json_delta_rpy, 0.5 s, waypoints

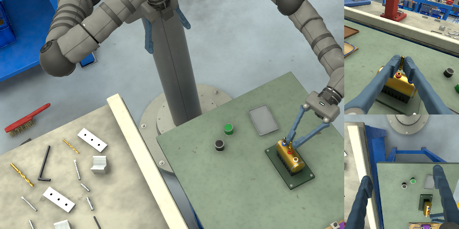R 327 -94 353, 0 0 -100, -12 99 0, 124. L 737 81 136, 26 -93 -27, -96 -27 0, 6. Camera 1352 -406 1575, -53 13 -84, 47 87 -16

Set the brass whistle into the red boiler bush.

{"right": {"position": {"x": 0.1, "y": 0.0, "z": 0.0}}, "left": {"position": {"x": 0.3, "y": 0.2, "z": -7.3}, "rotation": {"roll": 0.2, "pitch": 0.0, "yaw": 0.1}}}
